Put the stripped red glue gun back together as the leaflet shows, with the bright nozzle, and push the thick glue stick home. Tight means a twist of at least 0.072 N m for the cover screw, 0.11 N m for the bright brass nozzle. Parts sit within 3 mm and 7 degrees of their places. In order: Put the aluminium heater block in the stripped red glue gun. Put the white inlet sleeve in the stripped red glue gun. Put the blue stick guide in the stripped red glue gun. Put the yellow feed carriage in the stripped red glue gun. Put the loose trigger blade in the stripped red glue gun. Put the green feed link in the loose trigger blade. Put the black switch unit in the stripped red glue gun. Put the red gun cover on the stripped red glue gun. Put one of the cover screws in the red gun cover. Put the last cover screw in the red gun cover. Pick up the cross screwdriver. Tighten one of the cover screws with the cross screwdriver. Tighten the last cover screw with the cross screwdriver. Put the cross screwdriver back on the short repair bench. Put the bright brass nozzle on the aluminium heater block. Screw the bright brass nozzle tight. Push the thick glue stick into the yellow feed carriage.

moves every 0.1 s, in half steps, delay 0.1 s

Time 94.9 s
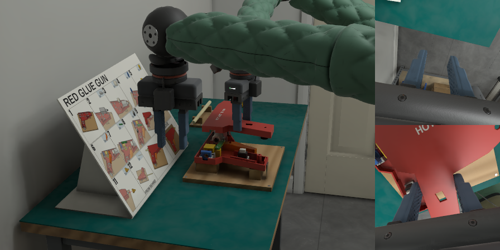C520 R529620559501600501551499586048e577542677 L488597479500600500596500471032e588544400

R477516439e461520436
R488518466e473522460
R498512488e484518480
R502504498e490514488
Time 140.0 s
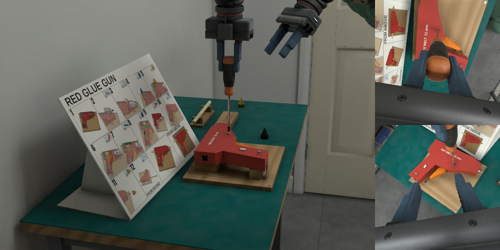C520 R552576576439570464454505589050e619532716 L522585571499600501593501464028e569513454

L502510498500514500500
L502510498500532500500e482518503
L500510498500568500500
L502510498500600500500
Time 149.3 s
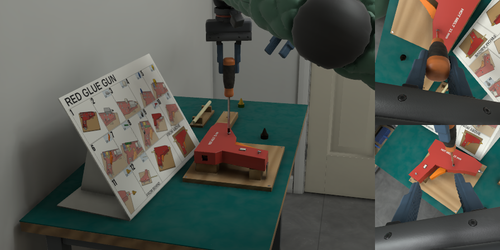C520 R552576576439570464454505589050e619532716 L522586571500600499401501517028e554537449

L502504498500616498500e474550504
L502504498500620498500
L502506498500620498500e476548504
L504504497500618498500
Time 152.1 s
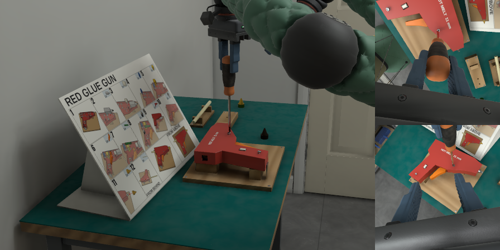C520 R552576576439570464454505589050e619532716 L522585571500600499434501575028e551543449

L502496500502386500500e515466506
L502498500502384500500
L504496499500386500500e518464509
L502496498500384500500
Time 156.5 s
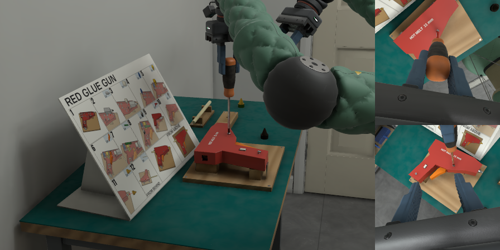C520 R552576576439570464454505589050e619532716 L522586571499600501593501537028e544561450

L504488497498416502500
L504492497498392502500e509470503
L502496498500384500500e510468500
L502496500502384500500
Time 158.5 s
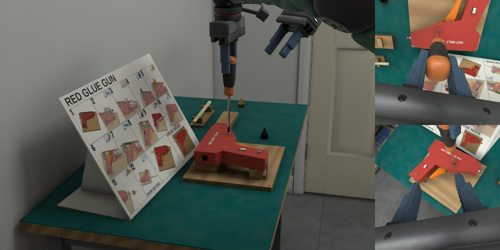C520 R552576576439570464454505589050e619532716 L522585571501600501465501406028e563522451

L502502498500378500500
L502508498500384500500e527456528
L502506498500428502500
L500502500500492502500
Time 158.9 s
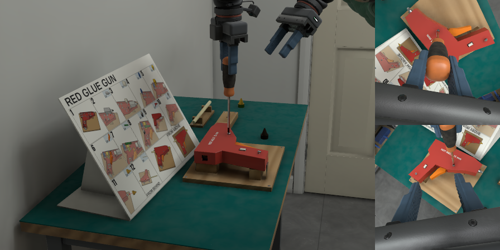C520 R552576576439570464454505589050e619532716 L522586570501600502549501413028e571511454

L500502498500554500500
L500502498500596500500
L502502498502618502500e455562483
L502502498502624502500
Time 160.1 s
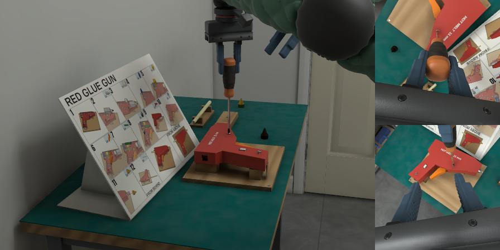C520 R552577576439570464454505589050e619532716 L522586571500600499400500492028e556534450

L504502497500618498500e472550503
L504502497500620498500
L504502497500618498500e476550504
L502502498500618498500
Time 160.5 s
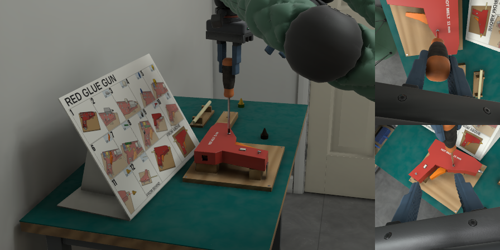C520 R552576576439570464454505589050e619532716 L523587571499600498428500569028e551543449

L501502496500618498500e478548504
L501502496500618498500
L501502496500618498500e481544505
L501502496498616498500
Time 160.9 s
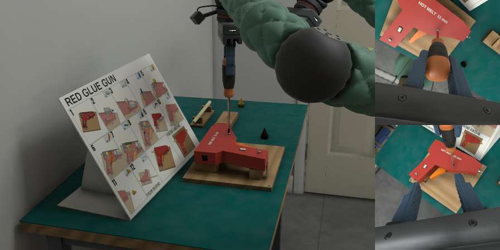C520 R552576576439570464454505589050e619532716 L522587571498600499506501600028e548551449

L501502496498618500500e481546507
L501502496498618500500
L499502496498612500500e485538507
L499502496498572500500
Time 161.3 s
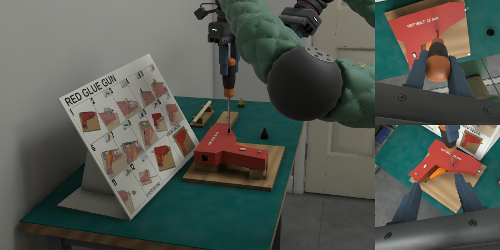C520 R552576576439570464454505589050e619532716 L523587571498600500578501562028e545558449

hold
L501502496498506502500
hold
hold
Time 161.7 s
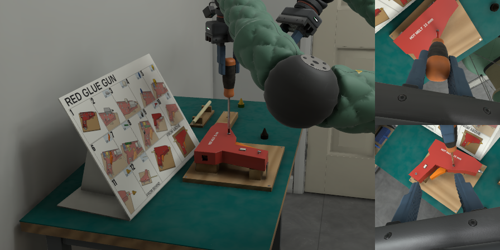C520 R552576576439570464454505589050e619532716 L522587571499600501594501535028e544561450

L499496496498486500500
L501490496498466500500
L502488498498432502500e505480503
L504490497498404502500e509470503
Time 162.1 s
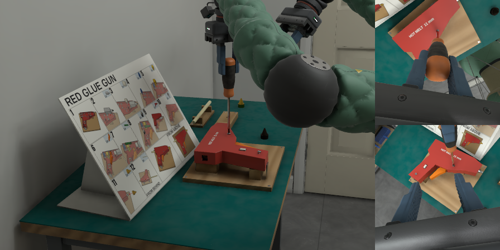C520 R552577576439571464454505589050e619532716 L522586571499600500589501545028e544560450

L504494497500392500500e509472503
L502496498502386500500
L502498498502386500500e509476503
L502500500500388500500
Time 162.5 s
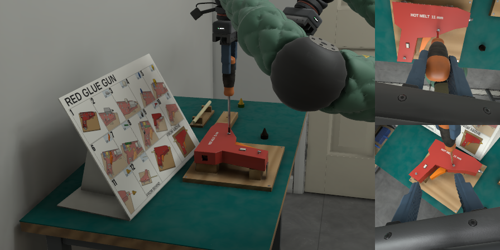C520 R552576576439570464454505589050e619532716 L522585570499600499533501594028e547553449

L502502500500388500500e509472505
L502506500500386502500
L504506497500424500500
L504504497500482500500
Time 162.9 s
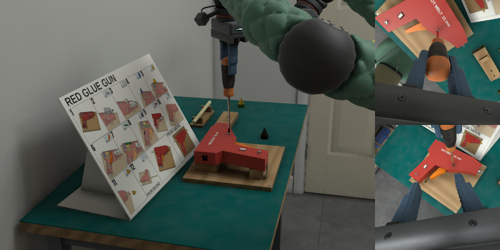C520 R552576576439570464454505589050e619532716 L522586571499600499453501588028e550546449

L502502498500536498500e491516506
L502502498500570498500
L502502498500574498500
L504502497500560500500
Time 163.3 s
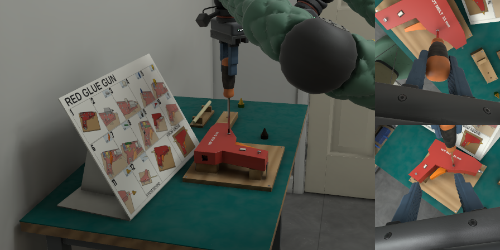C520 R552577576439571464454505589050e619532716 L522587571499600499472501596028e549548449

L504502497500538500500
hold
hold
L502502498498506498500
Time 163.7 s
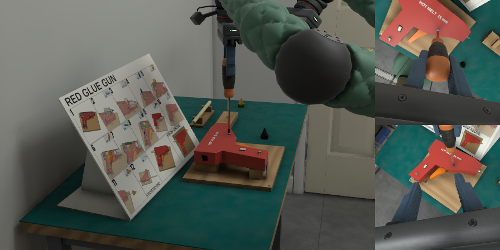C520 R552576576439570464454505589050e619532716 L522587570499600499493500600028e548550449

L502502498498522498500e493508509
L502502498498538500500
L502502498498546500500
L502502498498546500500
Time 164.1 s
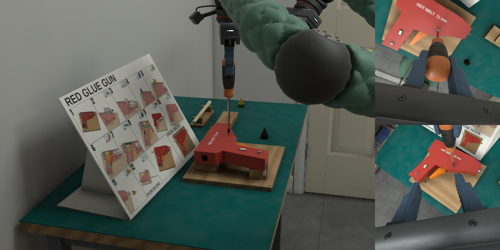C520 R552576576439570464454505589050e619532716 L522587571499600499511501599028e548552449

L502502498500532500500
hold
hold
hold
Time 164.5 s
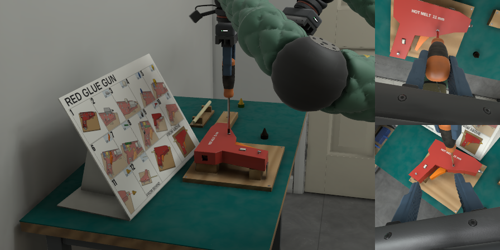C520 R552576576439571464454505589050e619532716 L522587571499600500528501596028e547553449

L502502498498520500500
L502502498498540500500e491516508
L502502498498550500500
L502502498500548500500
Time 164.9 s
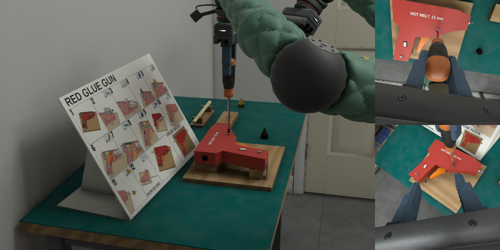C520 R552576576439570464454505589050e619532716 L522587571499600500540501592028e547554449

L501502496500530500500
hold
L502502498
hold
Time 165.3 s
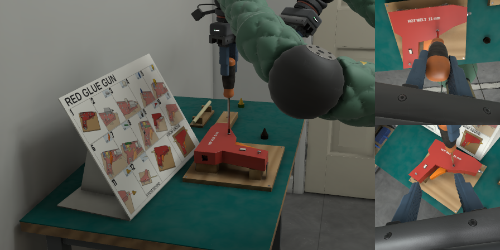C520 R552576576439571464454505589050e619532716 L522587570499600500559500581028e546556449

L502502498498504500500
L502502498498514500500
L502502498498530500500
L502502498498556500500e491518508
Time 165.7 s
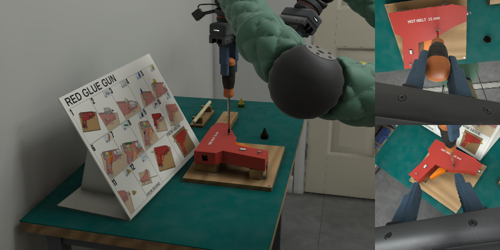C520 R552576576439570464454505589050e619532716 L522587571499600500562501578028e546557449

L502502498498576500500
L502502498500570500500
L501502496500552500500
L502502498500528502500
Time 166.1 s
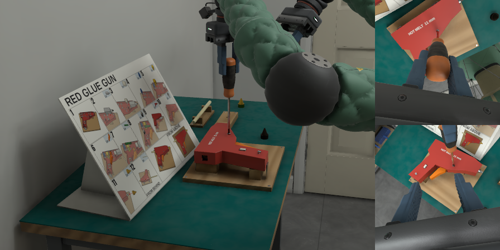C520 R552576576439570464454505589050e619532716 L522587571499600501591501541028e544561450

L502502498498512502500
hold
hold
L500494498500488500500e500496502
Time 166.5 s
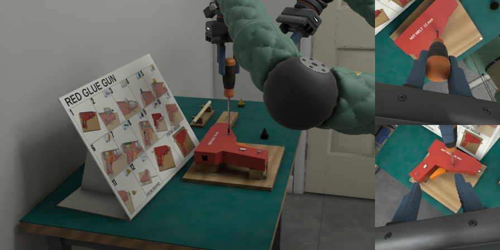C520 R552576576439570464454505589050e619532716 L522587571499600501594501533028e544561450

L502490498500468500500
L504488497500434502500
L504492497498404502500e507474503
L502494498500388500500e509470503
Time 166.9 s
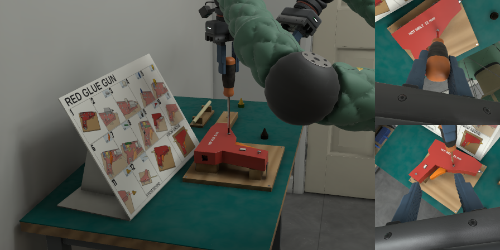C520 R552577576439571464454505589050e619532716 L522586570499600500583501555028e545558450

L502496500500388500500
L502498500500386500500e509474503
L502500500500384500500
L504502497502386502500e511474502
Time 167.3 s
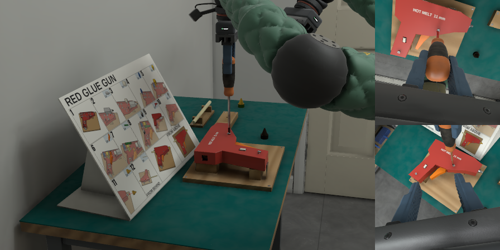C520 R552576576439571464454505589050e619532716 L522586571499600498516502599028e548551450

L504506497502388502500
L502506498500424500500
L502504500500480498500e497500507
L502502500498536498500
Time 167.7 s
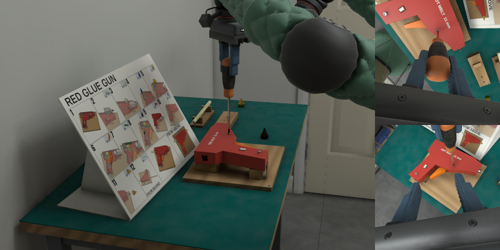C520 R552576576439570464454505589050e619532716 L522587571499600499445500584028e550546449

L502502498498576500500
L502502498500598500500e481540505
L501502496500602498500
L502502498500588500500
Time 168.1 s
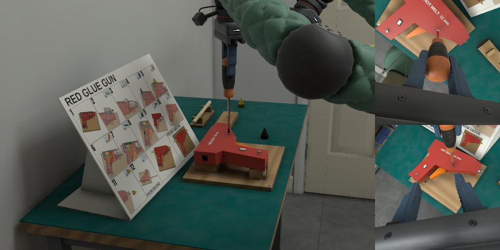C520 R552576576439570464454505589050e619532716 L522587571499600499487501599028e549549449

L502502498500566500500e489526506
L502502498500538500500
hold
L502502498498506500500
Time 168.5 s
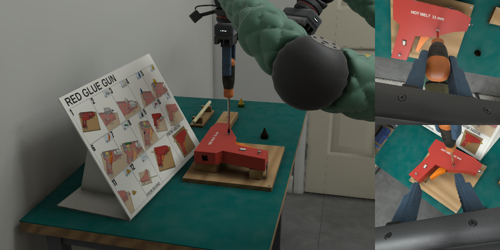C520 R552576576439570464454505589050e619532716 L522587570499600500534501594028e547553449

hold
hold
L502502498500514500500
L502502498500532500500
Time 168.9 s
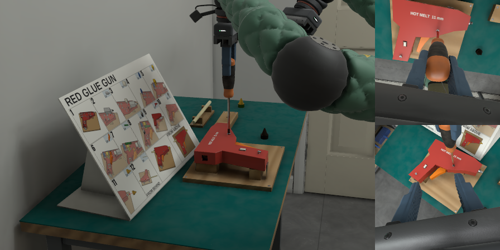C520 R552576576439570464454505589050e619532716 L522587571499600500535501594028e547553449

L502502498498544500500
L502502498498548500500
L502502498498538500500
hold
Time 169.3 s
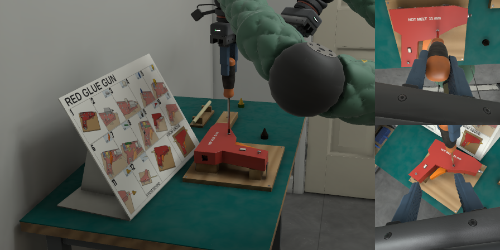C520 R552576576439570464454505589050e619532716 L522587571499600500559501581028e546556449

hold
L502502498500506500500
L502502498500522500500e496506503
L502502498500538500500
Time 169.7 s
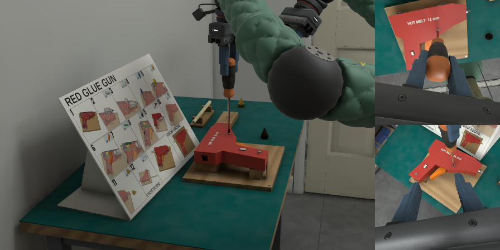C520 R552576576439570464454505589050e619532716 L522587571499600500566501575028e546557449

L502502498498548502500
L502502498498546502500
L502502498500530500500
hold
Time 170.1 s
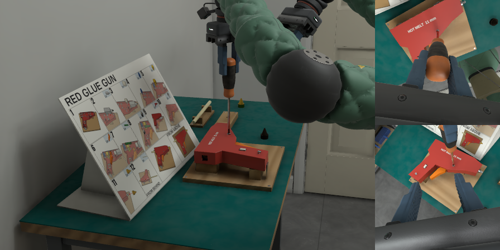C520 R552576576439571464454505589050e619532716 L522587571499600500586501551028e545559449

hold
L502502498
L502500498498500502500
L502494498498488500500
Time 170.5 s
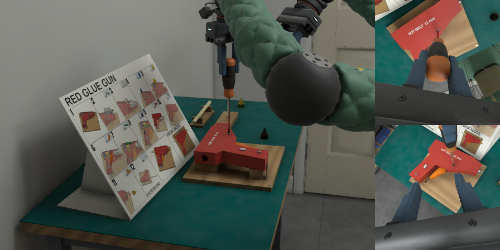C520 R552576576439570464454505589050e619532716 L522587570499600501587501549028e545559449

L502490498498468500500
L502488498500434502500e505480505
L504492497500404502500e509472503
L504494499500390500500e509470505
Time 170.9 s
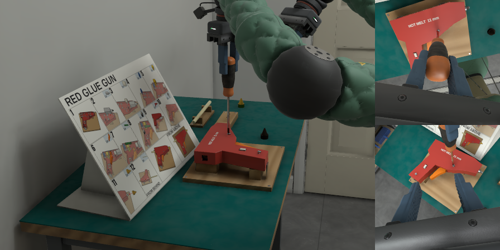C520 R552577576439571464454505589050e619532716 L522586570498600500564501576028e546557449

L502496500500388500500
L502498500500386500500e509474505
L502500498502388500500
L502502500502386500500e511474502
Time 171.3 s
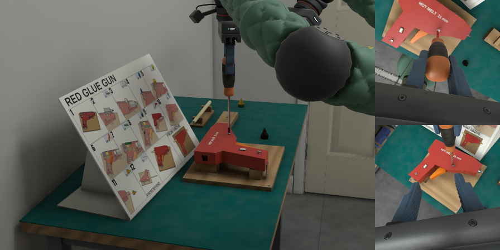C520 R552576576439571464454505589050e619532716 L522586571499600498489502599028e548549449

L502506500500384500500
L504504499500424500500
L504502497500482500500
L502502498500540500500e489518506
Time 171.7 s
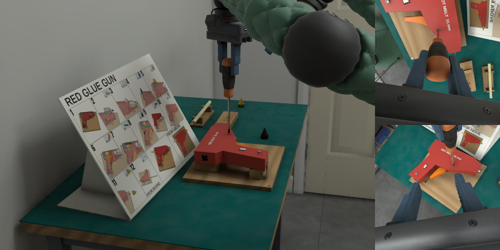C520 R552576576439570464454505589050e619532716 L522587571500600499431500572028e551543449

L502502498500580498500
L502502498500584498500
L502502498500564500500e487528504
L502502498500540500500
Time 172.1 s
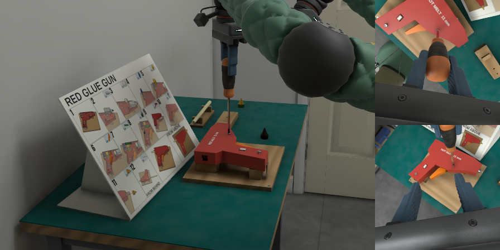C520 R552577576439571464454505589050e619532716 L522587571499600499476501597028e549548449

L502502498500518500500
hold
hold
L502502498500522500500
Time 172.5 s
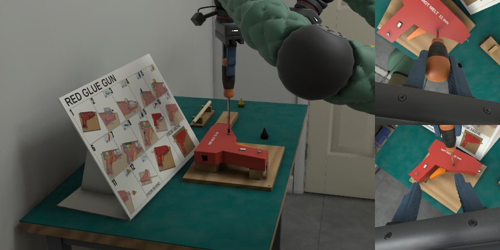C520 R552576576439570464454505589050e619532716 L522587571499600499483501599028e549549449

L502502498500540500500
L502502498500548500500
L502502498498546500500
L502502498498530500500e493512505
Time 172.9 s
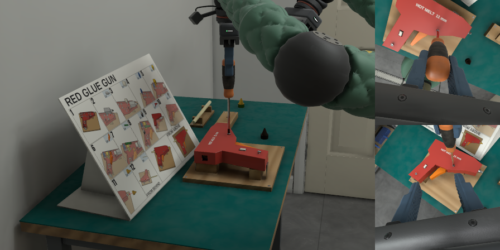C520 R552576576439571464454505589050e619532716 L522587571499600499510501600028e548551449

hold
hold
hold
L502502498500516500500
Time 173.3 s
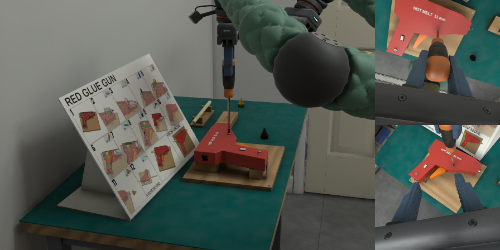C520 R552576576439570464454505589050e619532716 L522587571499600499518501598028e548552449

L502502498500534500500
L502502498500568500500
L502502498498594500500e485534507
L502502498500586500500
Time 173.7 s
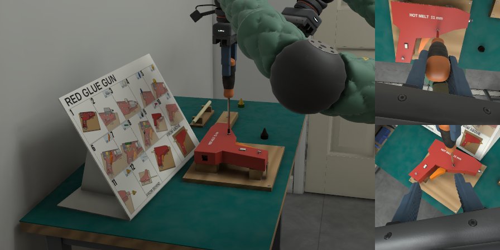C520 R552576576439570464454505589050e619532716 L522587571499600500551501586028e546554449

L502502498500556502500
L502502498500530502500
hold
hold
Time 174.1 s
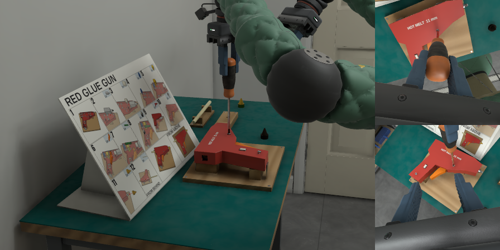C520 R552576576439570464454505589050e619532716 L522587571499600500577501564028e545558449

L502486498
L501470496500496502500
L504460489500474502500e508476501
L511470484500448500500e511472496
L513482480500428500500e512478490
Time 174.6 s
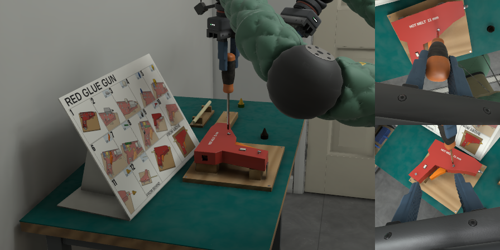C520 R551577576439571464454505589050e619532716 L522583570498600500571501570028e546555449

L511488480500414500500e514478487
L510492478500406500500e516476485
L512490478500406500500e518476485
L512490478500408500500e518478485
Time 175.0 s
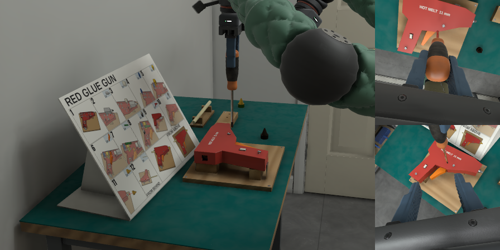C520 R552576576439571464454505589050e619532716 L525580565499600499511502599028e552547444

L513492480502408500500e518478485
L513492480502406500500e518476485
L513494480500406500500e518478485
L512494478500406500500e520478486
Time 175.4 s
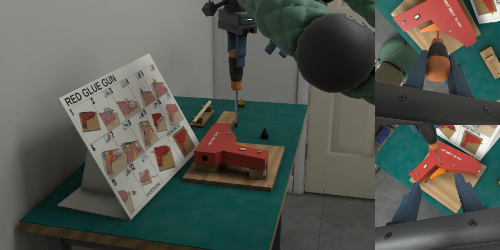C520 R552576576439570464454505589050e619532716 L527579561500600499453501588028e555542441

L512494478500406500500e522478484
L513492480500408500500e520476486
L513492480500406500500e522476486
L513494480500408500500e522476486
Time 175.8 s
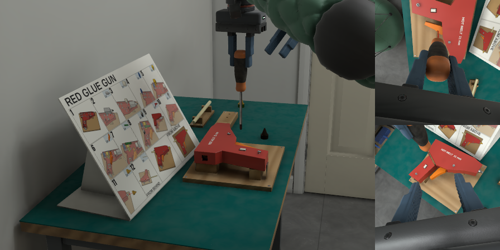C520 R552576576439571464454505589050e619532716 L529578557501600499408501538028e561536436

L513496480500408500500e524476486
L513494480500406500500e524474488
L512496478500406500500e526476487
L512494478500406500500e526476487
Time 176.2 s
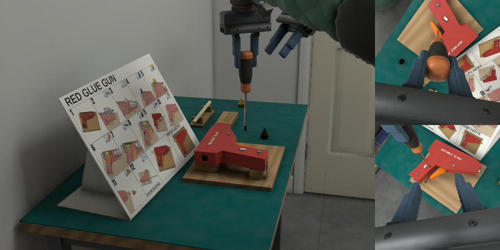C520 R552576576439571464454505589050e619532716 L531578552502600500407501463028e569529431

L513494480500406502500e525476490
L513496480500406502500e527474491
L513496480500408500500e527472493
L511496480500408500500e528472495
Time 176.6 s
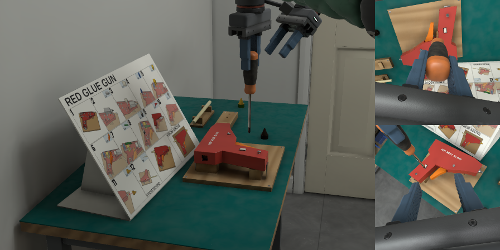C520 R552576576439571464454505589050e619532716 L533578548501600501444501417028e575524429

L511496480500406500500e528472495
L513498480500406500500e530472497
L513498480500406500500e530472499
L513498480500410500500e530472499
